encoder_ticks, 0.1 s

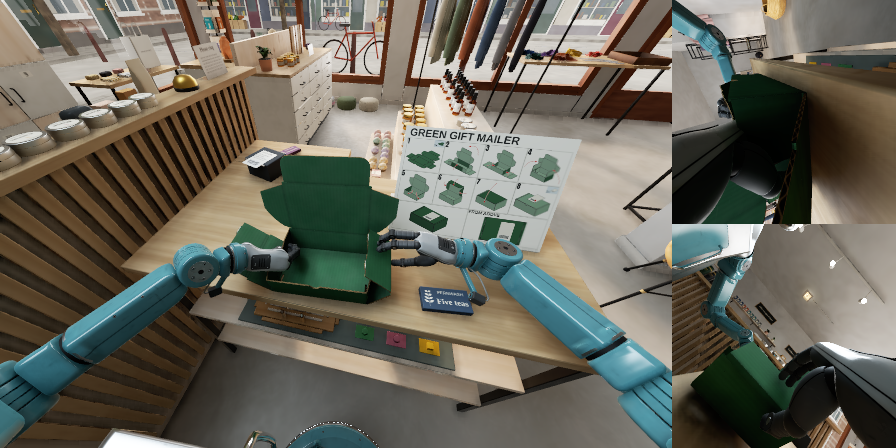R joints 45 37 -48 82 144 -56 -100, 494 -68 911, 11 81 -58, -4 58 81, 52, tips 15 13 124, 21 80 125, 4 80 125. L joints 17 47 -25 115 64 -34 -89, 518 191 855, 84 -7 -54, 8 100 1, 0, tips 14 -38 123, 17 -51 124, 4 -51 124. Torso joints 270. Base. Head 8 45. Camera 163 11 1327, 70 10 -71, 14 -99 0
2559,2473,1506,2983,3685,1409,905,52,15,13,124,21,80,125,4,80,125,2240,2579,1763,3357,2775,1656,1031,0,14,-38,123,17,-51,124,4,-51,124,270,0,0,2048,2139,2559

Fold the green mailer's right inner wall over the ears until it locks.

2580,2469,1488,3016,3614,1455,972,52,15,14,124,21,80,125,4,80,125,2227,2577,1757,3348,2782,1687,998,0,17,-58,115,19,-37,118,5,-47,122,269,0,0,2048,2138,2559
